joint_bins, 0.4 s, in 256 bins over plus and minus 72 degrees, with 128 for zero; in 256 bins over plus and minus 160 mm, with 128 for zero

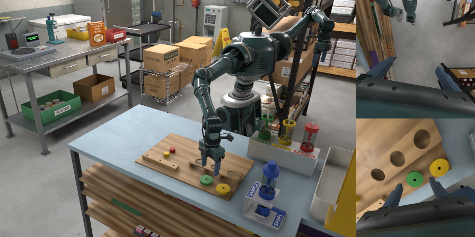R joints 62 84 -81 52 100 -73 64, 326 -712 86, 0 0 -100, 99 -14 0, 69. L joints -15 124 40 129 -51 85 -126, 304 246 351, 0 0 -100, -1 100 0, 110. Torso joints 484. Base. Camera 963 -1516 861, -64 61 -47, 69 73 1

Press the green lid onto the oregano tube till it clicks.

124 124 127 119 132 132 122 160 128 128 128 128 128 128 128 255 128 128 128 128
